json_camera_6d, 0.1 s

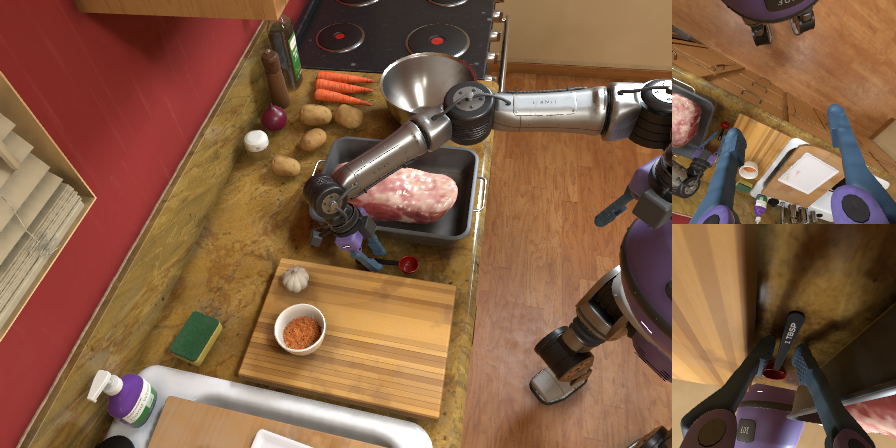R 86 73 1094, 51 60 62, 25 -79 56, 24. L 391 28 650, 11 60 79, 51 65 -56, 100. Camera 946, -11 -60 -79
{"right": {"position": [0.086, 0.073, 1.094], "rotation": [-0.822, 0.129, 0.555, 0.254, -0.788, 0.560], "gripper": 0.024}, "left": {"position": [0.391, 0.028, 0.650], "rotation": [0.854, -0.466, 0.231, 0.508, 0.653, -0.561], "gripper": 0.100}}

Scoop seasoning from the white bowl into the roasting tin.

{"right": {"position": [0.087, 0.077, 1.099], "rotation": [-0.822, 0.129, 0.554, 0.254, -0.788, 0.561], "gripper": 0.024}, "left": {"position": [0.391, 0.027, 0.650], "rotation": [0.854, -0.465, 0.231, 0.508, 0.653, -0.562], "gripper": 0.100}}
